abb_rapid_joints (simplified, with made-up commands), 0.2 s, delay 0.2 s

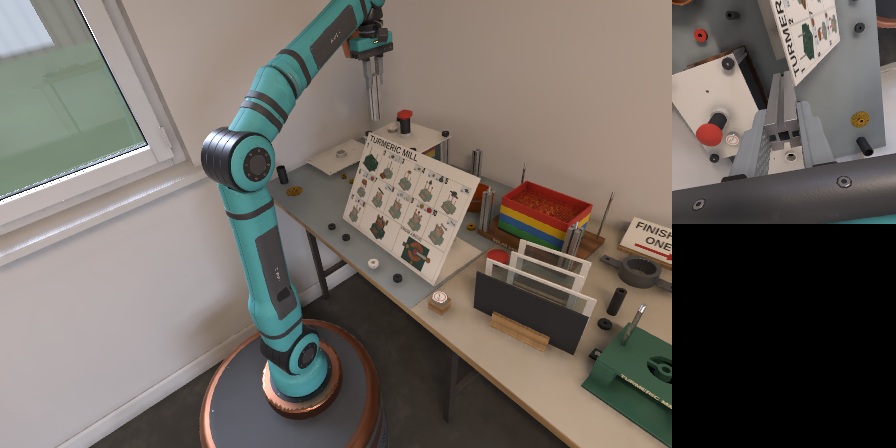R joints -21 0 72 1 108 -68, 573 197 423, -1 1 -100, -100 1 1, 24. Base. Camera -32 -697 754, 33 73 -60, 85 -51 -15
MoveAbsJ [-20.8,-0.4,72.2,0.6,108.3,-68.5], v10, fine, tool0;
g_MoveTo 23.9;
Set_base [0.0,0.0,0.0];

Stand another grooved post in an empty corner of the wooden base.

MoveAbsJ [-9.3,3.9,70.8,0.1,105.3,-82.0], v400, fine, tool0;
g_MoveTo 17.9;
Set_base [-0.1,-0.2,0.0];
